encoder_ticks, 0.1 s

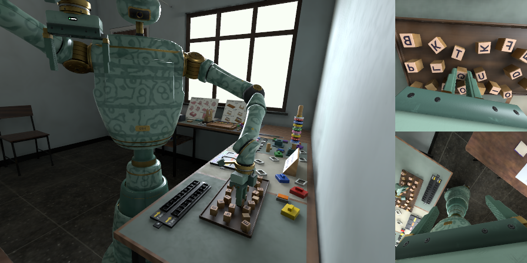R joints 124 39 -95 113 -102 115 -144, 385 -147 469, 0 0 -100, 0 -100 0, 110. L joints 60 52 -95 85 88 -68 -85, 422 341 28, -1 1 -100, -58 81 2, 21. Torso joints 383. Base. Camera 965 6 437, -93 27 -24, 27 96 4
3458,2491,967,3335,889,3352,411,110,2736,2644,972,3020,3047,1269,1076,21,383,0,0,2048

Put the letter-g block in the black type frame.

3458,2491,967,3335,889,3352,411,110,2744,2654,973,3037,3052,1257,1085,13,383,0,0,2048
